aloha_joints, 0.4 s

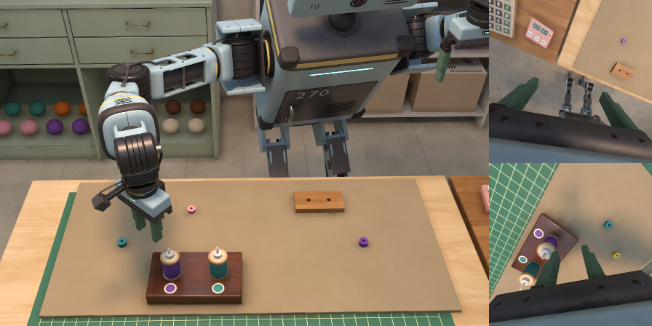R joints 140 63 -99 71 -85 100 -121, 543 -530 143, 0 -1 -100, -78 -62 1, 40. L joints 159 36 -84 93 126 -115 68, 423 181 360, 0 0 -100, 0 -100 0, 110. Torso joints 351. Base. Camera 1319 -475 996, -73 14 -67, 19 98 0
[2.784, 0.626, -1.460, 1.631, 2.197, -2.002, 1.180, 1.00, 2.441, 1.108, -1.732, 1.239, -1.484, 1.752, -2.118, 0.36, 0.351, 0.000, 0.000, 0.000]

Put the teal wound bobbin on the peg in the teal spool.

[2.784, 0.625, -1.460, 1.631, 2.197, -2.002, 1.180, 1.00, 2.383, 1.330, -1.741, 1.396, -1.531, 1.683, -2.149, 0.36, 0.351, 0.000, 0.000, 0.000]
